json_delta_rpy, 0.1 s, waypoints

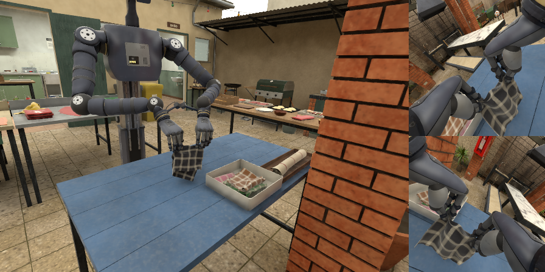R 531 29 181, 11 15 -98, 99 11 13, 0, tips 16 36 125, 22 49 125, 3 52 124, -13 47 122, -28 49 109. L 542 123 179, 6 -18 -98, -91 39 -13, 0, tips 16 -39 124, 22 -52 126, 4 -51 124, -13 -47 122, -28 -49 109. Base. Camera 1284 -370 529, -77 55 -32, 56 82 4

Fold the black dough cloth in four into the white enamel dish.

{"right": {"position": {"x": -1.2, "y": -0.9, "z": -0.1}, "rotation": {"roll": -0.1, "pitch": -0.1, "yaw": 0.6}, "thumb": {"thumb_x": 4.7, "thumb_y": 40.9, "thumb_z": -22.5}, "index": {"index_x": -3.8, "index_y": -23.3, "index_z": -13.0}, "middle": {"middle_x": 1.5, "middle_y": -8.9, "middle_z": -4.8}, "little": {"little_x": 0.1, "little_y": 0.0, "little_z": 0.0}}, "left": {"position": {"x": 0.2, "y": -0.4, "z": 0.8}, "rotation": {"roll": 0.0, "pitch": -0.1, "yaw": 0.4}, "thumb": {"thumb_x": 4.4, "thumb_y": -38.7, "thumb_z": -21.8}, "index": {"index_x": -3.5, "index_y": 26.0, "index_z": -13.0}, "middle": {"middle_x": 0.7, "middle_y": 8.4, "middle_z": -4.4}, "ring": {"ring_x": 0.0, "ring_y": 0.1, "ring_z": 0.0}, "little": {"little_x": -0.1, "little_y": 0.1, "little_z": 0.0}}, "base": {"forward": -0.1, "left": 0.0, "turn_left": 0.0}}
